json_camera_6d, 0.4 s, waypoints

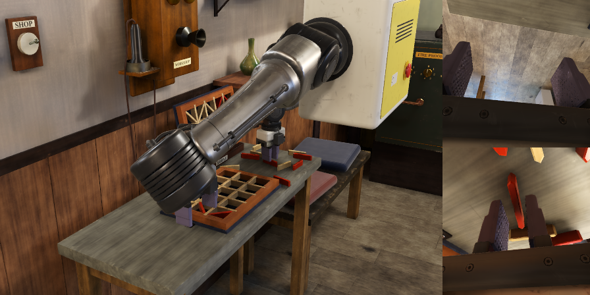R 174 30 1728, 0 94 35, 76 -23 61, 24. L -56 146 1121, 1 93 36, 52 -31 80, 94. Camera 668, -1 -94 -35
{"right": {"position": [0.174, 0.030, 1.728], "rotation": [-0.653, -0.265, 0.710, 0.757, -0.231, 0.611], "gripper": 0.024}, "left": {"position": [-0.056, 0.146, 1.121], "rotation": [-0.854, -0.174, 0.490, 0.520, -0.311, 0.796], "gripper": 0.094}}

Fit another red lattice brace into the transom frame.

{"right": {"position": [0.175, 0.041, 1.733], "rotation": [-0.651, -0.266, 0.711, 0.759, -0.233, 0.608], "gripper": 0.000}, "left": {"position": [-0.055, 0.145, 1.122], "rotation": [-0.854, -0.182, 0.488, 0.521, -0.308, 0.797], "gripper": 0.094}}
